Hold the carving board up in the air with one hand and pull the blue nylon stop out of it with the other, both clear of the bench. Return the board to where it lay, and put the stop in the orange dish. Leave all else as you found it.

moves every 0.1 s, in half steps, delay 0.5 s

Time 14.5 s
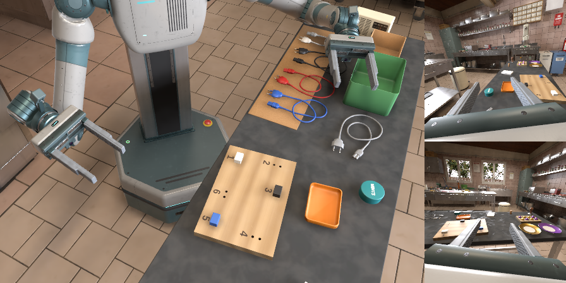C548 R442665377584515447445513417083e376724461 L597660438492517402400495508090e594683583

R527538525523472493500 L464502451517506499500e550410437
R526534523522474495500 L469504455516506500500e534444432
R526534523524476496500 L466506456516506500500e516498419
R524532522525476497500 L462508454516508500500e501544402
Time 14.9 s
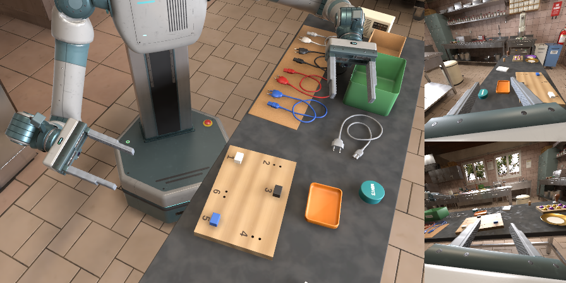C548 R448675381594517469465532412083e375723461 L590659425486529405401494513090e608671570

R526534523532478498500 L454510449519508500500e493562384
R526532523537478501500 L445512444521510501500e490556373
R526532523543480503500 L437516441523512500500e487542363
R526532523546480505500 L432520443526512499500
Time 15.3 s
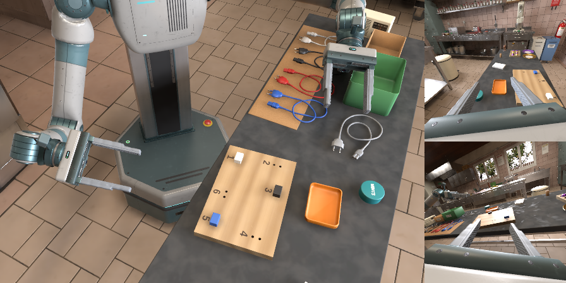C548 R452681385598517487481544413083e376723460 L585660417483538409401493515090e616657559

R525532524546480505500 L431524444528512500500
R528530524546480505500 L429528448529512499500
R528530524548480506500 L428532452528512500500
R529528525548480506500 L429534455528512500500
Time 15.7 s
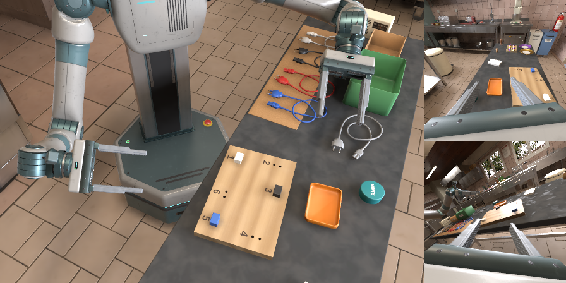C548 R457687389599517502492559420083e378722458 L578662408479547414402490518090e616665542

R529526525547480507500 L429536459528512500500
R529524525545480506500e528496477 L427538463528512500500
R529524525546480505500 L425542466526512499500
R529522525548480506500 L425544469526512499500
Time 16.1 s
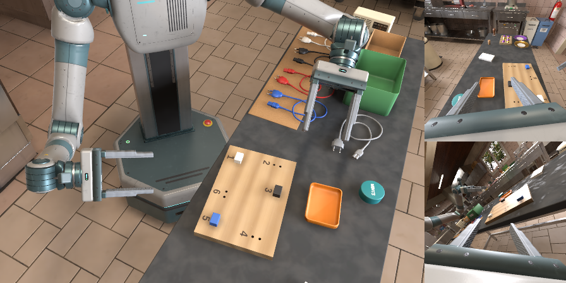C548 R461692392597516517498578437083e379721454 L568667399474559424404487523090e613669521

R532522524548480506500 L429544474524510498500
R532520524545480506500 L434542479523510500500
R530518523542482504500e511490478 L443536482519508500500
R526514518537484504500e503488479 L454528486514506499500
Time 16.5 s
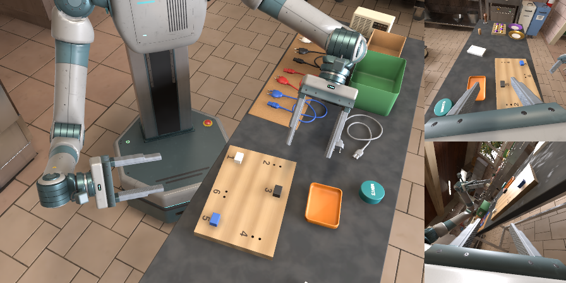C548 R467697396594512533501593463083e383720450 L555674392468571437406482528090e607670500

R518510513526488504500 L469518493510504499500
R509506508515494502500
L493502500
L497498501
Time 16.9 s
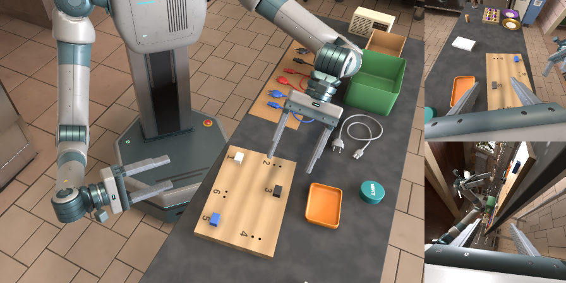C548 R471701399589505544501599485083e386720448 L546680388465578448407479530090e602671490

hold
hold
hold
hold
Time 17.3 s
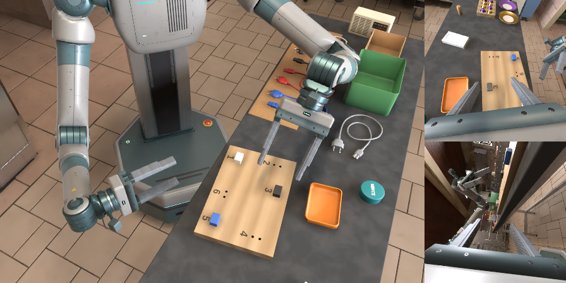C548 R474702401586500550500600500083e387718446 L541684386464581453408477531090e598671484

R498496503
L498496503
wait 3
R510504495 L498514487
R524512487 L496532472
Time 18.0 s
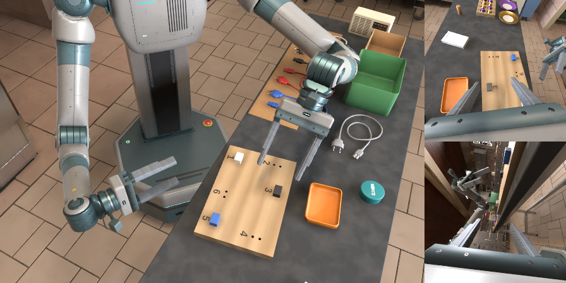C548 R474702401586500550500600500083e387718446 L541684386464581453408477531090e598671483

R538518479 L492556451
R547522477 L491570438
R546522479 L492576448
R540518480499500502500 L491572464
R526512488 L484562488
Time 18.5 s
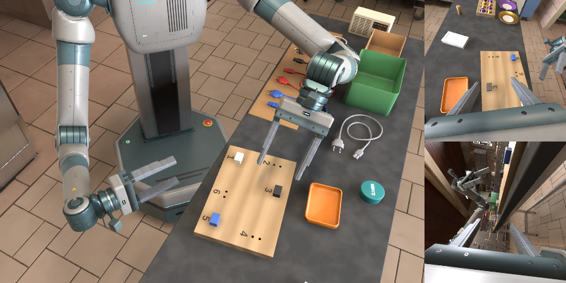C548 R475702401586500550500600500083e387718446 L541684386465581453408477531090e598671483

L470550503
L453532516
L434516523
L421506530
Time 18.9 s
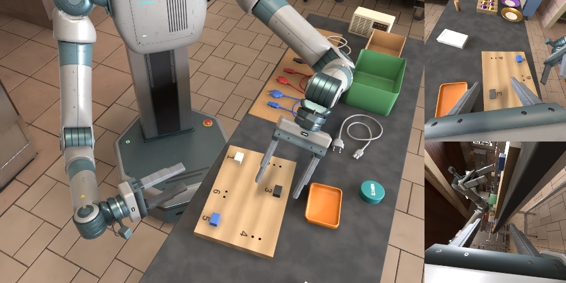C548 R481706398586499551501600500083e392717442 L539694377464581454408477531090e593675480

L416502531
L413500532
R499498502 L413498532
L419498530
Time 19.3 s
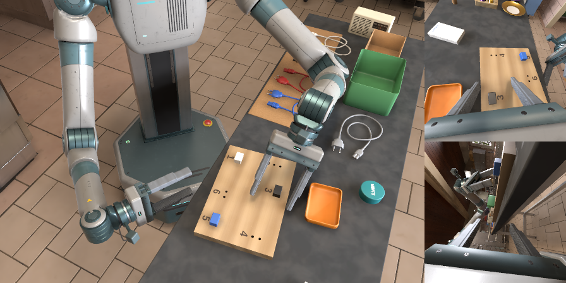C548 R485707396586500551500600500083e395716441 L536703376465581453408478531091e591679481

L428496527
L455484517
L480468509
L499444502
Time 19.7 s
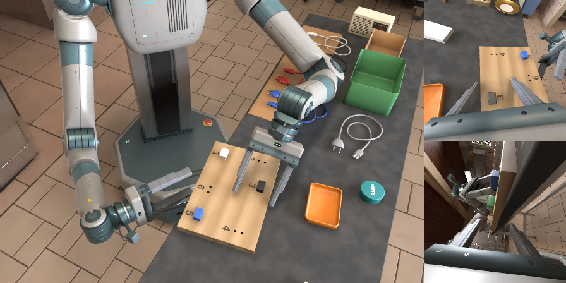C548 R485707396586500550500600500083e395716441 L524704380465581453407478531091e588682479

L500428500
L499440502
L499462502
hold
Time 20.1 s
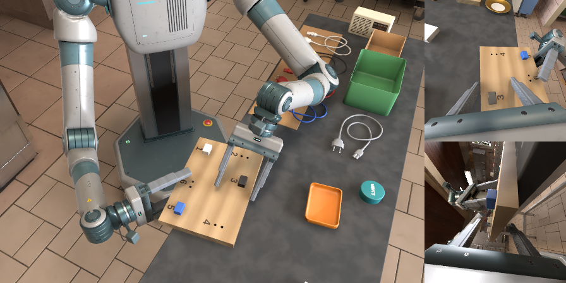C548 R485708396586500550500600500083e395716441 L513703384465581453407478531090e584685477

hold
hold
hold
R499498502500500500460 L499482502498500499460
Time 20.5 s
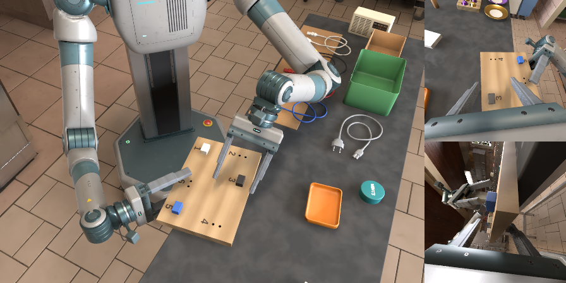C548 R485707396586500550500600500083e395716441 L513694384465581453408478531090e584680473

R499498502500500500460 L499462502498500499460
R499498502500500500460 L492436498498500496460
R499498502500500500460 L483418494495502492485
R499498502500500500460 L462412486496502488500
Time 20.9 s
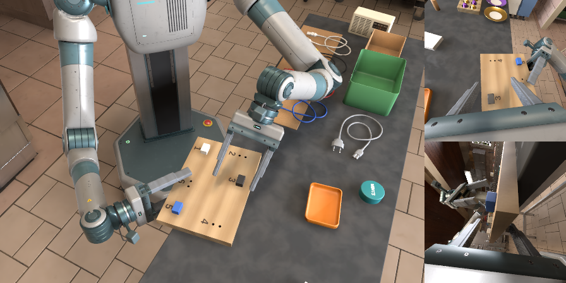C548 R485707396586500550500600500083e395716441 L513693385464581453408477531090e584679473

R499498502500500500481 L441416478495502485500
L420436470493500484500e430456415
R499494502 L407456465493500484500
R499476502 L398474464492500486500
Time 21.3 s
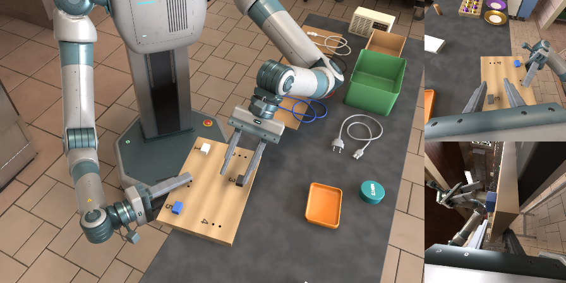C548 R485707396586500550500600500028e395716441 L512687384465581452407479531043e584677471

R499452502 L394484462494502487500
R500420500 L396490463494502487500
R500396500e508486479 L400492465494502487500
R499394502 L416494473495500490500
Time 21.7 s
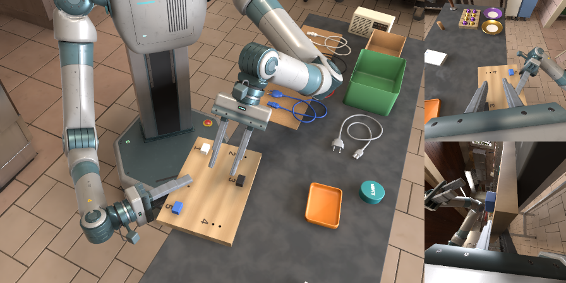C548 R485708396586500550500600500020e395716441 L503675380471582450406487533043e578668460

R499408502 L435494480495500492500
R501436503 L461496488
hold
hold
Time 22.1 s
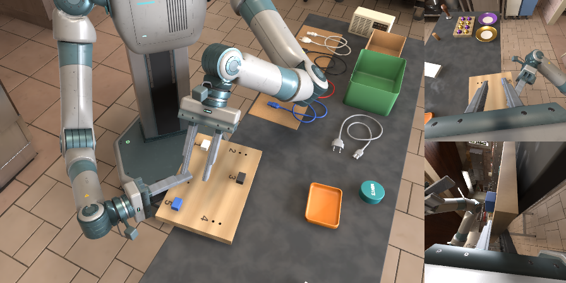C548 R485701396586503550497600500020e394715439 L487673374477582448406495534043e564663448

R501490503
hold
hold
R501494503500500493500
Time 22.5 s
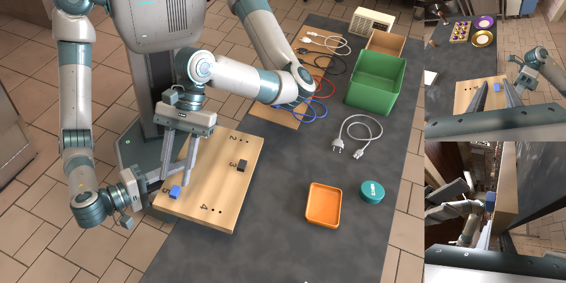C548 R485689396586503550497600500020e394713436 L477672370481582446406500534043e554660442

R501494503501500491500
hold
L501498505
R501492503500500493500
hold
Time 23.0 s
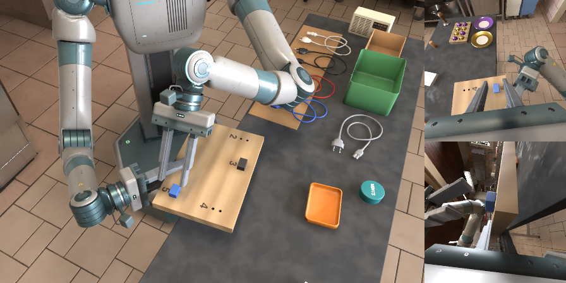C548 R485688396586502550497600500020e394713436 L476672370480582446406500534043e553660441

L501496503
hold
hold
L499510502
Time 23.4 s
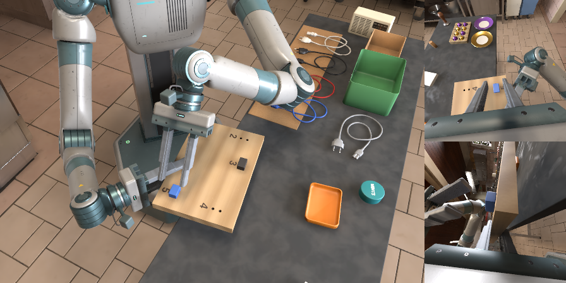C548 R485688396586501550499600500020e394713436 L476672370480582446406500534043e553660441

L499524502
R500494504500500493500 L499540502
L500546500
L500546500
L500540500
L501526503
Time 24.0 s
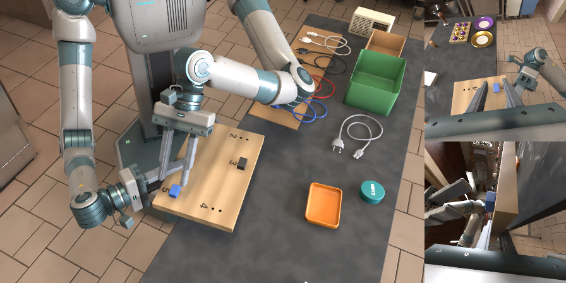C548 R485688396586500550500600500020e394713436 L476673370480582446406500534043e553661442

hold
L501502503
hold
hold
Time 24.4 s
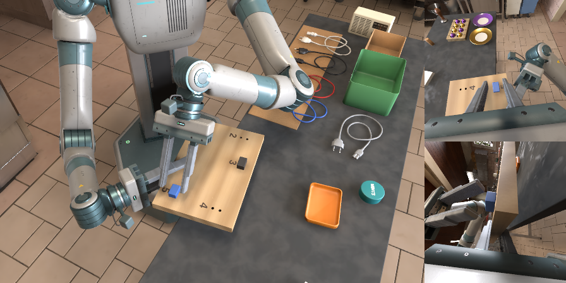C548 R484688396586500550500600500020e394713437 L476679370480582446406500534043e554664443

L501498503500500500460
L501498503500500500460
L501498503500500500475
hold
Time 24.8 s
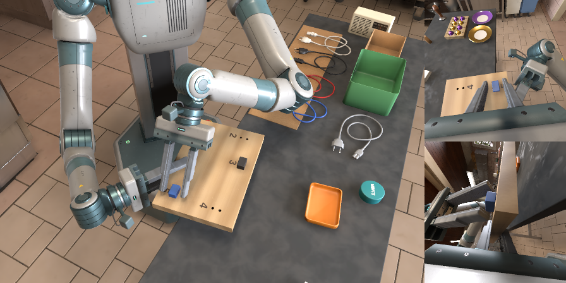C548 R484688396586499550500600500020e394713437 L476683370480582446406500534043e554667444

hold
hold
L501492503497500501500
L501486505496500500500
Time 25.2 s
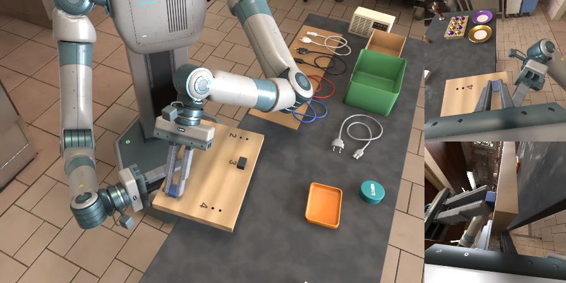C548 R484688396586499550500600501020e395713437 L476683370480582446406500534019e554667444

L501482505493500500500
L501478505491500499500
L501476505
L500474504
L501472503
L501472503
hold
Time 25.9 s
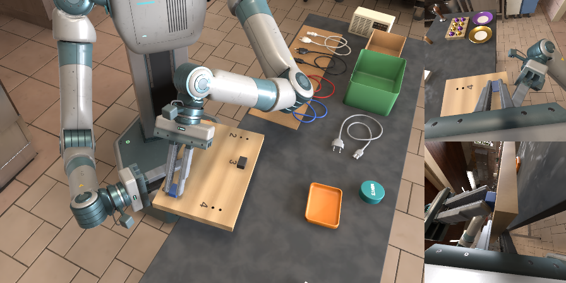C548 R485687396586500551501600499020e394713436 L476682370480581445406500534019e554667445

L500492504
hold
hold
L501498503
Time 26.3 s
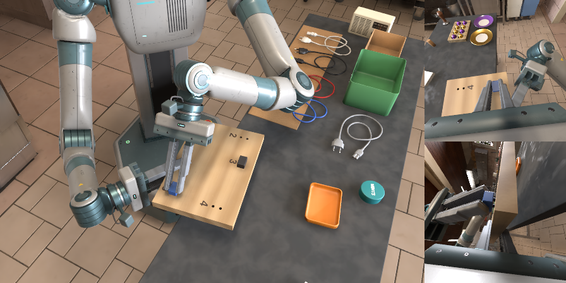C548 R485687396586501550500600498020e394713436 L476680370481580443406501534019e555666444

hold
R501496503 L502496504
R501510503 L511482504500498500500
R501530503 L527468505500496500500
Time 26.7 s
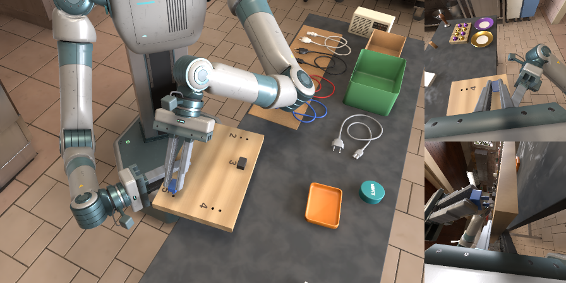C548 R484688396586500550500600500020e394713437 L476677370481580443406501534019e555664444

R502556504 L562466505502488501500
R502574504 L599476506502480501500
R502576504e510512515 L627488507502474501500
R502568504e509510512 L638496508502472501500
R502552504e509506508 L621498508502476501500
R500538504e509504505 L596498507500480500500
